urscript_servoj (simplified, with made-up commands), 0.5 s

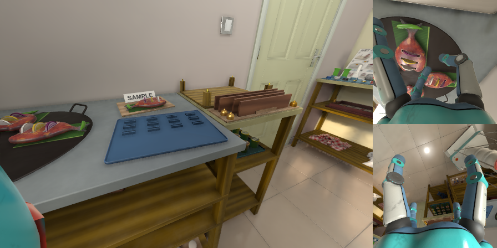R joints 66 98 -28 123 121 -110 -38, 301 -379 313, 0 0 -100, 0 100 0, 126, tips 0 -73 123, 72 0 123, 0 72 123, -72 0 123. L joints -14 120 -102 67 31 60 -1, -77 808 117, 0 1 -100, -45 89 1, 25, tips 0 20 123, 96 0 109, 0 -19 122, -96 0 109. Torso joints 419. Base. Head 40 27. Camera 147 59 221, 68 57 -45, 64 -77 0
right: servoj([1.1559, 1.7115, -0.4802, 2.1454, 2.1193, -1.9196, -0.6693])
right: rq_move(0)
right: set_thumb([0.000, -0.073, 0.123])
right: set_index([0.072, 0.000, 0.123])
right: set_middle([0.000, 0.072, 0.123])
right: set_ring([-0.072, 0.000, 0.123])
left: servoj([-0.2523, 2.0991, -1.7857, 1.1631, 0.5353, 1.0493, -0.0182])
left: rq_move(204)
left: set_thumb([0.000, 0.020, 0.123])
left: set_index([0.096, 0.000, 0.109])
left: set_middle([0.000, -0.019, 0.122])
left: set_ring([-0.096, 0.000, 0.109])
set_torso([0.419])
set_base([0.000, 0.000, 0.0000])
set_head([0.6984, 0.4713])

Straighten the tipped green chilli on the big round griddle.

right: servoj([1.1569, 1.7108, -0.4802, 2.1445, 2.1201, -1.9207, -0.6688])
left: servoj([-0.1981, 2.0547, -1.3164, 1.0161, 0.0004, 1.0245, 0.0958])
left: rq_move(215)
left: set_thumb([0.000, 0.016, 0.122])
left: set_index([0.095, 0.000, 0.109])
left: set_middle([0.000, -0.015, 0.122])
set_base([0.000, 0.000, -0.0001])
